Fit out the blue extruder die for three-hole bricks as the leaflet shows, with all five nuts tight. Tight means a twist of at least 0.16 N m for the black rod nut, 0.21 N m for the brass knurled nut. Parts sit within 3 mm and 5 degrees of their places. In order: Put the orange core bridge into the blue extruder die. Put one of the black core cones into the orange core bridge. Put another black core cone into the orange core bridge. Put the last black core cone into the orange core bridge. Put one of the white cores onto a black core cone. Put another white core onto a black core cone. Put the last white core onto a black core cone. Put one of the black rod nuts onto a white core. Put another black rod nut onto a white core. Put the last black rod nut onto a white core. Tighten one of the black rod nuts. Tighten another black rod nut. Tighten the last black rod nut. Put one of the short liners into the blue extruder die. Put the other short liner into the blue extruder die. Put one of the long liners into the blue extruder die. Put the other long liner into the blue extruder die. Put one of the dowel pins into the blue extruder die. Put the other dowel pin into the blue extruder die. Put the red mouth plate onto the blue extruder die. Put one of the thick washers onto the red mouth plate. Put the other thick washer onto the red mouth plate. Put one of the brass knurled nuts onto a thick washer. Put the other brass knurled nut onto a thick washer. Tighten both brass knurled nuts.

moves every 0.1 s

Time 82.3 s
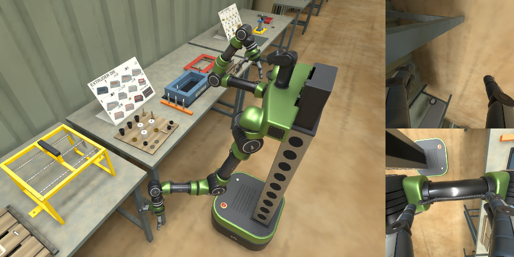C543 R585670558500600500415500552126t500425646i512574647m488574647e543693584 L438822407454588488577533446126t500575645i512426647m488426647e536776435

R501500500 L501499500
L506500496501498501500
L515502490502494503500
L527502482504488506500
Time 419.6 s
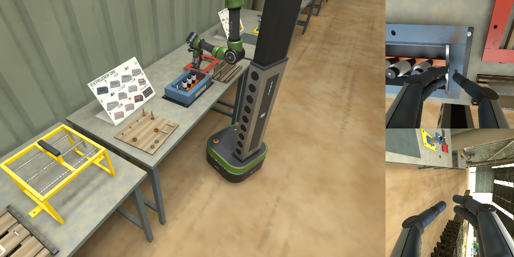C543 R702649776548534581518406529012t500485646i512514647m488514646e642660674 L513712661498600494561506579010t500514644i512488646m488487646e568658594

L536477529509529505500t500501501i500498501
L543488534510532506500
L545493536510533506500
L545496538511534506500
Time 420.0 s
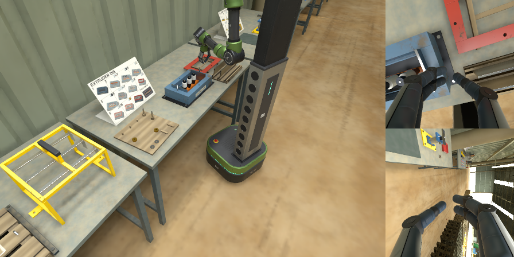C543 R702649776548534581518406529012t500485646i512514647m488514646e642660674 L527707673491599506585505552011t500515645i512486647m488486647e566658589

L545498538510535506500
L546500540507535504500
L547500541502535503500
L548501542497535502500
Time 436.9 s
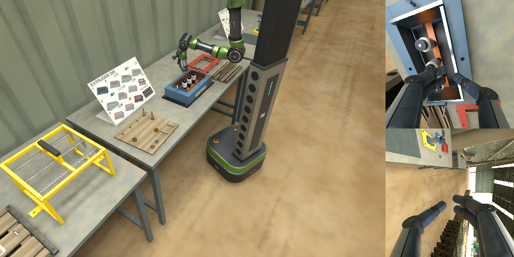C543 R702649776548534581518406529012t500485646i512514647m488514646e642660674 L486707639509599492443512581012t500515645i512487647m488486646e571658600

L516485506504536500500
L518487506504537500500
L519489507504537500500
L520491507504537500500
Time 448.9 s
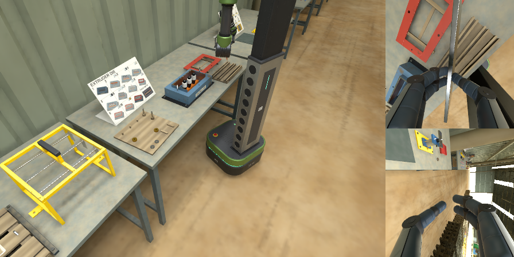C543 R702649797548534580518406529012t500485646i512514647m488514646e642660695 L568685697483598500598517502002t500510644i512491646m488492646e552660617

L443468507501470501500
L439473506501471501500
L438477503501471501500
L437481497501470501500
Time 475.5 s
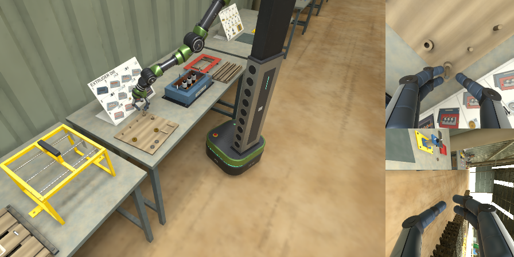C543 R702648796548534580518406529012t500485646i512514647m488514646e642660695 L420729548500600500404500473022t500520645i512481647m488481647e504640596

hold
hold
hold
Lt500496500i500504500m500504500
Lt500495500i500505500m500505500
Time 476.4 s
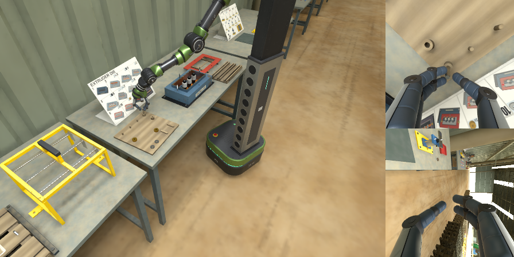C543 R702648796549534580518406529012t500485646i512514647m488514646e642660695 L420729549500600500404500473008t500513645i512487647m488488647e504640596

Lt500495500i500505500m500505500
Lt500495500i500505500m500505500
Lt500495500i500505500m500505500
L501496500t500499499i500501499m500501499
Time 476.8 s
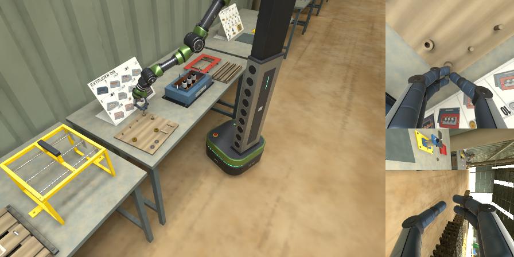C543 R702648796548534580518406529012t500485646i512514647m488514646e642660695 L420729549500600500404500473000t500508646i512492647m488493647e504640596

L501494500
hold
Lt500499500i500501500m500501500
hold
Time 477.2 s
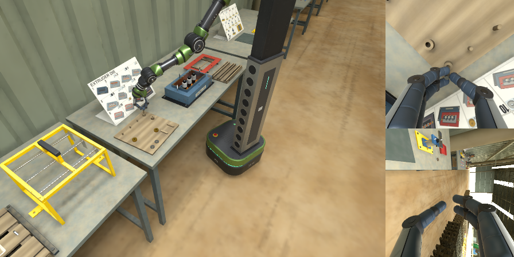C543 R702648796549534580518406529012t500485646i512514647m488514646e642660695 L420727549500600500404500473000t500508645i512492646m488493646e505641597

L501498500i500502500
hold
hold
L501487500
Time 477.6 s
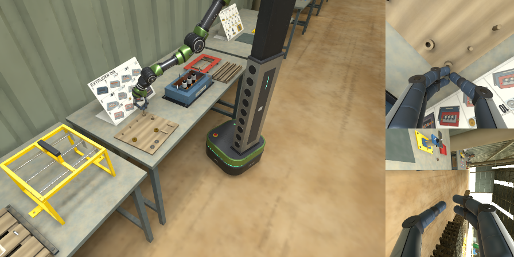C543 R702648796549534580518406529012t500485646i512514647m488514646e642660695 L420727549500600500404500473000t500508646i512492647m488493647e505641597

L503474502500502500500
L515463511500507500500
L529460522500512500500
L543464532500515500500
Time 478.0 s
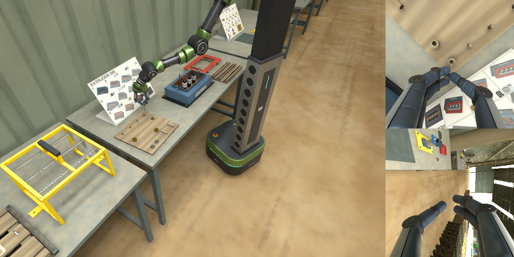C543 R702648796549534580518406529012t500485646i512514647m488514646e642660695 L423718551500600500402500479000t500508646i512493647m488493647e512647601

L551470537500517500500
L556477541501518500500
L557481542501518499500
L557484543501519499500
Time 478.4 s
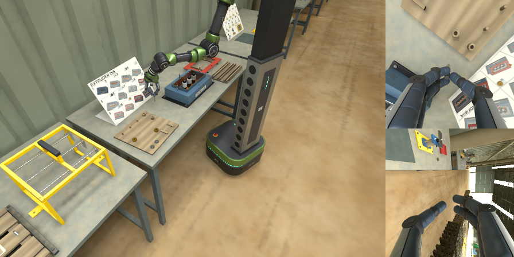C543 R702648797549534580518406529012t500485646i512514647m488514646e642660695 L441709564499600499400499499000t500508646i512493647m488493647e531656612

L557487543501519499500
L558489543501519499500
L558491543501518499500
L558492543501518499500
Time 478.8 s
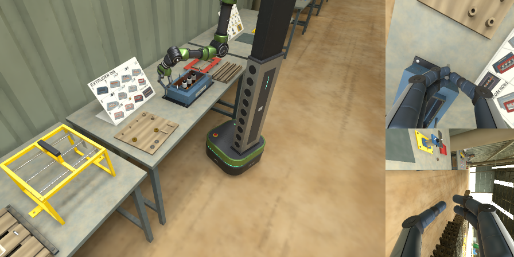C543 R702648797549534580518406529012t500485646i512514647m488514646e642660695 L460704578500600499402500520000t500508646i512493647m488493647e548660623

L558494543500518499500
L558496544500518500500
L558497544501518500500
L558499544501518499500
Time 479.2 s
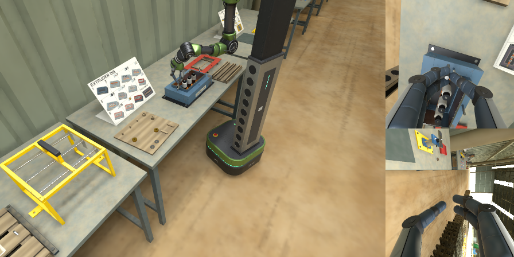C543 R702648797549534580518406529012t500485646i512514647m488514646e642660695 L479703593499600499408500540000t500508646i512493647m488493647e565659636

L557500543501518499500
L557502543501518499500
L556503542501518499500
L553503540501517499500
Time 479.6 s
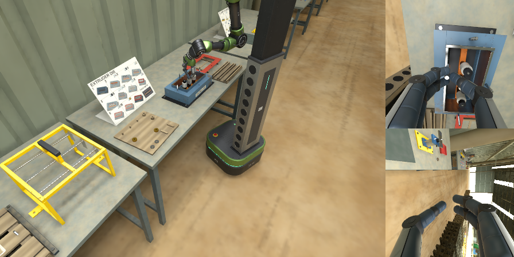C543 R702649797548534580518406529012t500485646i512514647m488514646e642660695 L499703607500600499419500558000t500508646i512493647m488493647e582653649

L548503536501516500500
L537505528501512500500
L526507519500509500500
L514506510
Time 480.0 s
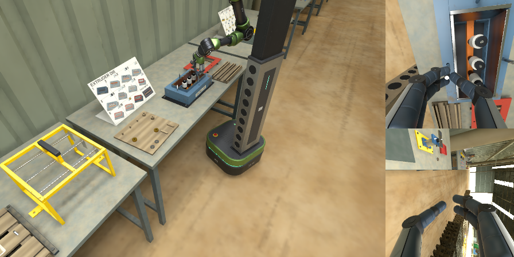C543 R702649797548534580518406529012t500485646i512514647m488514646e642660695 L512704617499600500428500569000t500508646i512493647m488493647e592646659

hold
L501502500501501499500
hold
hold
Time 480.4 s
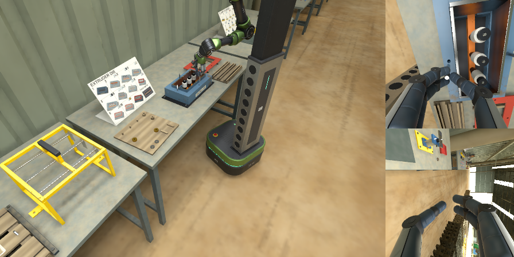C543 R702649797548534580518406529012t500485646i512514647m488514646e642660695 L514706619500600500430500572000t500508646i512493647m488493647e593645660

L500500499500500500500
hold
hold
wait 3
L499500498
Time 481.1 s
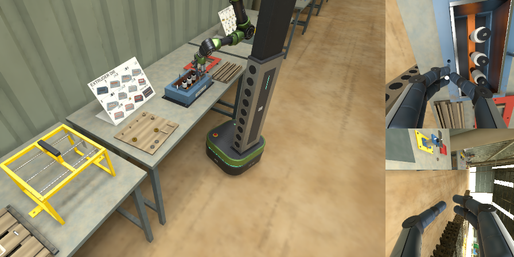C543 R702649797548534580518406529012t500485646i512514647m488514646e642660695 L514706619500600500430500572000t500508646i512493647m488493647e593645660

L498501498
hold
hold
hold
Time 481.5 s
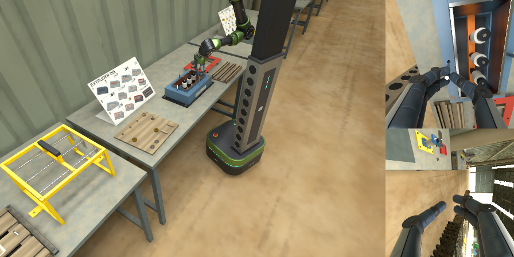C543 R702649797548534580518406529012t500485646i512514647m488514646e642660695 L514706618500600500430500572000t500508646i512493647m488493647e593645659

L498506498
L497511497
L497515497
L498515498
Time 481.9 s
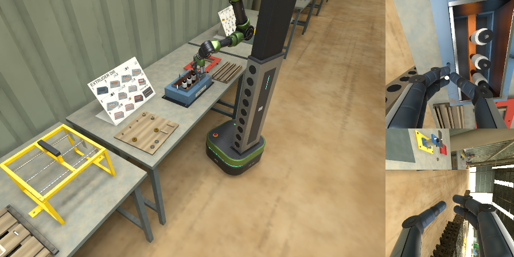C543 R702649797548534580518406529012t500485646i512514647m488514646e642660695 L513709618500600500430500572000t500508646i512493647m488493647e592646659

L499513498
L500511499
L499509499
L499507500
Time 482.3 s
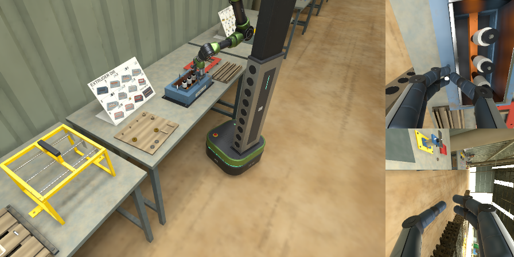C543 R702649797548534580518406529012t500485646i512514647m488514646e642660695 L513713618500600500430500572000t500508646i512493647m488493647e592646658

L499505499
L500503499
hold
hold
L500494499
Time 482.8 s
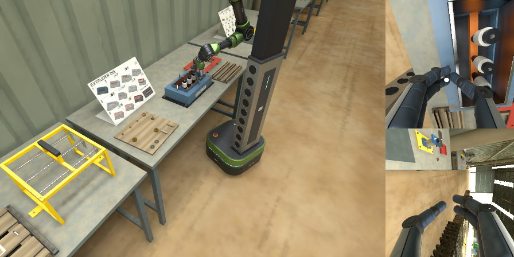C543 R702649797548534580518406529012t500485646i512514647m488514646e642660695 L513714618500600500430500572000t500508646i512493646m488494647e592646658

L501486500
L502482500
L503482500
L503488500
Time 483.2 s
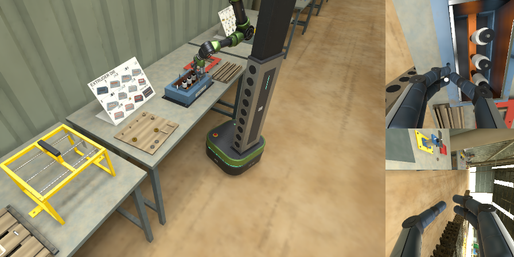C543 R702649797548534580518406529012t500485646i512514647m488514646e642660695 L513710618500600500430500572000t500508646i512493647m488493647e593646659

hold
hold
hold
hold
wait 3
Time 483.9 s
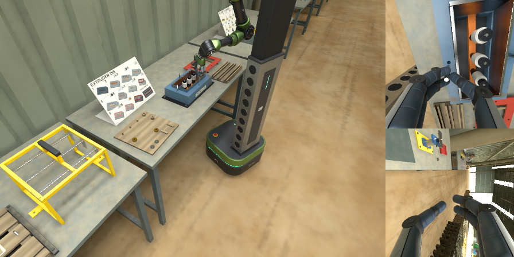C543 R702649797548534580518406529012t500485646i512514647m488514646e642660695 L514707618500600500430500572000t500508646i512493647m488493647e593645659

L498507498
L497515498
L497518498
L499516499
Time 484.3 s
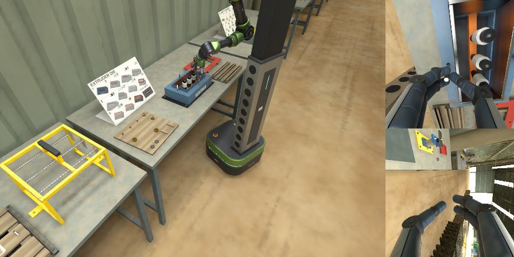C543 R702649797548534580518406529012t500485646i512514647m488514646e642660695 L513711618500600500430500572000t500508646i512493647m488493647e592646659

L499513499
L499511500
L499507500
hold
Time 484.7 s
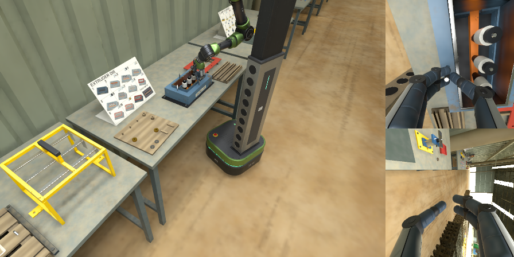C543 R702649797548534580518406529012t500485646i512514647m488514646e642660695 L513715618500600500430500572000t500508646i512493647m488493647e592646658

hold
hold
L500504499
L499508499
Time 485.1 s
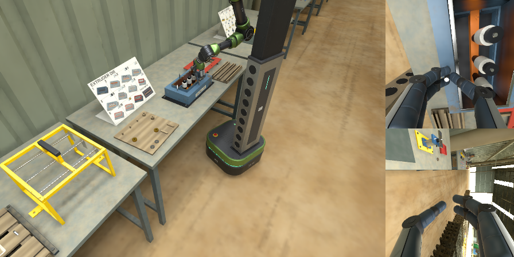C543 R702649797548534580518406529012t500485646i512514647m488514646e642660695 L513716618500600500430500572000t500508646i512493647m488493647e592646658

L499510499
L499509499
L500506499
hold
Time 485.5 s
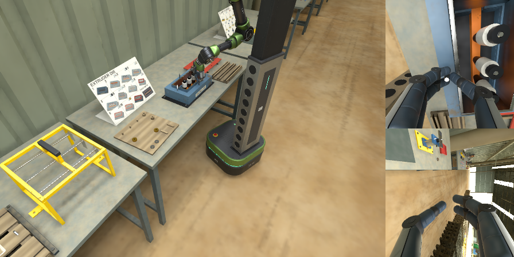C543 R702649797548534580518406529012t500485646i512514647m488514646e642660695 L513719618500600500430500572000t500508646i512493647m488493647e592647657

hold
hold
hold
Lt500501500i500498500m500498500
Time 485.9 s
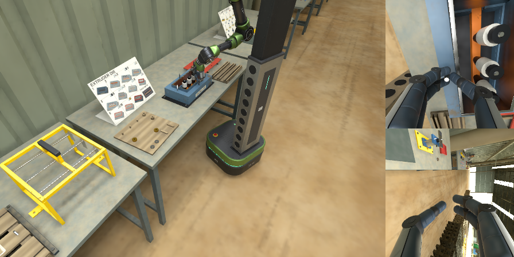C543 R702649797548534580518406529012t500485646i512514647m488514646e642660695 L513719618500600500430500572000t500508646i512493647m488493647e592647657

Lt500506500i500493500m500493500
Lt500510500i500491500m500490500
Li500491500m500491500
Lt500506500i500493500m500493500
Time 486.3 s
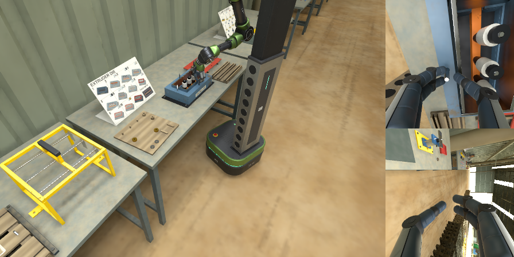C543 R702649797548534580518406529012t500485646i512514647m488514646e642660695 L513719618500600500430500572015t500517645i512484646m488484647e592647657

Lt500503500i500497500m500497500
Lt500502500m500499500
L499499499
L499490499i500501500
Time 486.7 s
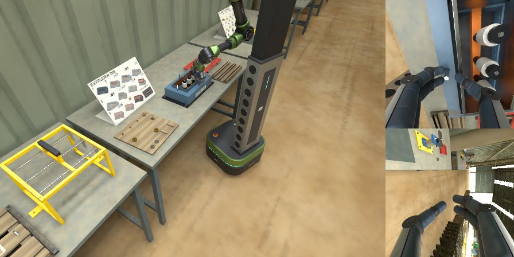C543 R702649797548534580518406529012t500485646i512514647m488514646e642660695 L513719618500600500430500572019t500518645i512482646m488482647e592647657

L500481499
L500482499
Lt500499500
hold
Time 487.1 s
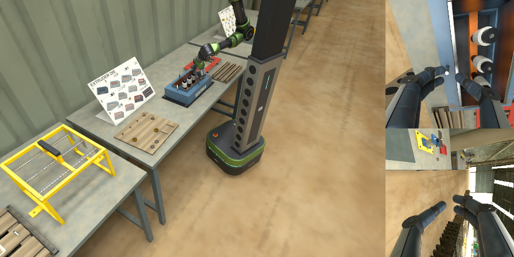C543 R702649797548534580518406529012t500485646i512514647m488514646e642660695 L513713618500600500430500572019t500518645i512483646m488482647e592646658

L500499499
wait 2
R496489493t500492499i500508500m500508500 L494492503500504499500t500509500i500491500m500492500
R491479487t500484499i500516500m500516500 L487484508500509498500t500518500i500483500m500483500
R481474483500499502500t500481500i500520500m500520501 L472482517501519497500i500483500m500484500
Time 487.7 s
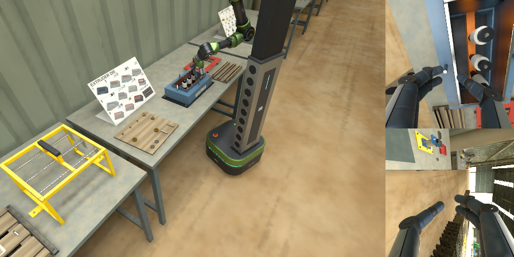C543 R702647796548534580518406529019t500481646i512517647m488517646e642660695 L512712619501600500432500573026t500522645i512479647m488479647e593647655

R470478485500498505500t500486500m500515500 L459486526501526496500
R456489497500496510500m500508500 L452493537501530496500t500504500
R445501510500495514500 L452499546501529497500
R438510518500494516500 L463506556501527499500
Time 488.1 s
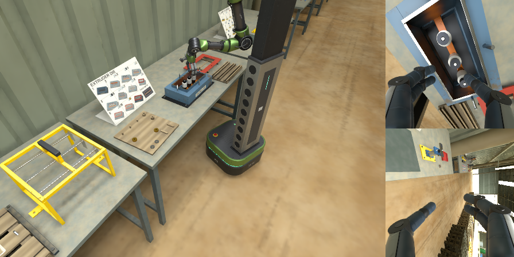C543 R688641794542538582525408530053t500464646i512535647m488535647e642660695 L498708630505600499459503591053t500536645i512465647m488465647e586654635

R435514520499494516500 L477510563502525500500
R434516518498493516500 L494513567502524501500
R434517513497493516500 L506514568502523502500
R434517508496493516500 L514514568502523502500
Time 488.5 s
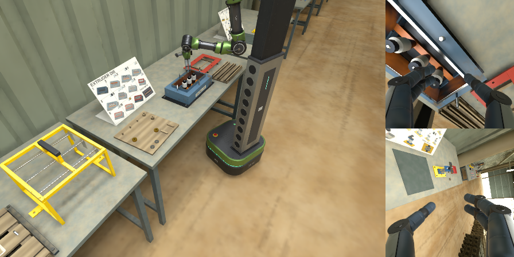C543 R666646801529546584539414533054t500464645i512535647m488535647e642660695 L493712652504600498487503599054t500536645i512465647m488465647e578657624

R433517503495494516500 L518514567502523502500
R432517499493494516500 L520515566502523502500
R432519496492494515500 L521517565502523501500
R433520492490494514500 L521520565502525501500
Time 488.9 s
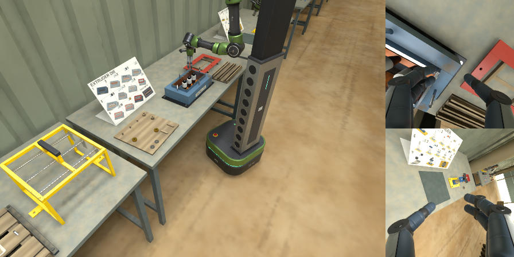C543 R643653801515556582552425542054t500464645i512535647m488535647e642660695 L499717675502600497514502599054t500536645i512465647m488465647e572658618

R434521488489494513500 L519523563502528501500
R435523485488494512500 L517528557503528501500
R436524483487494511500 L514532547503526500500
R437524482486494510500 L509532531502520500500
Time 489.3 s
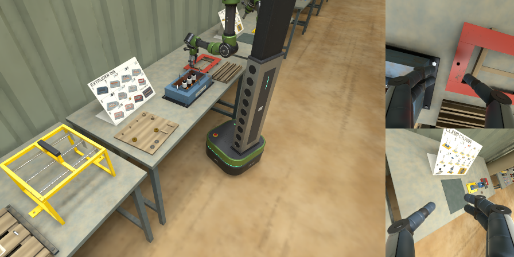C543 R620661798502567574558439554054t500464645i512535647m488535647e641660695 L505725695500600498544501590054t500536645i512465647m488465647e560660621

R437524481485495509500 L505529516502513500500
R437523481485495508500 L502520506
R436522481484495507500 L501510501501503500500
R437522479484495506500
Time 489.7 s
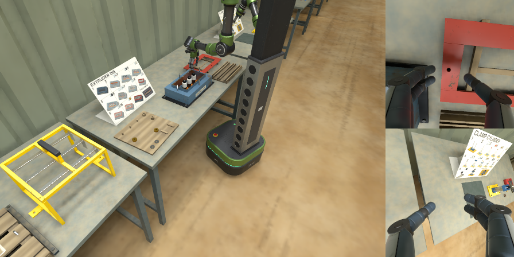C543 R599669792491579561560455566054t500464645i512535647m488535647e640660699 L506733699500600500554500584054t500536645i512465647m488465647e557660624

R437522478483496505500
R437522476483496503500
R437521474482496502500
R439521471482496500500
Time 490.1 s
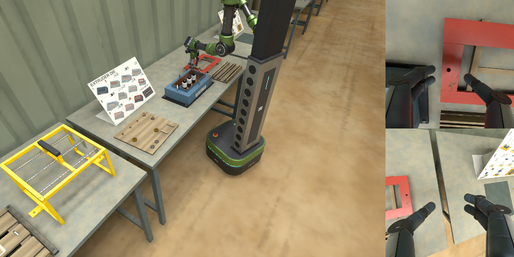C543 R580676785486587547558469575054t500464645i512535647m488535647e635659705 L506733699500600500554500584054t500536645i512465647m488465647e557660624

R441522469481497499500
R443524466481497497500
R446527464480497495500
R452533462480498493500
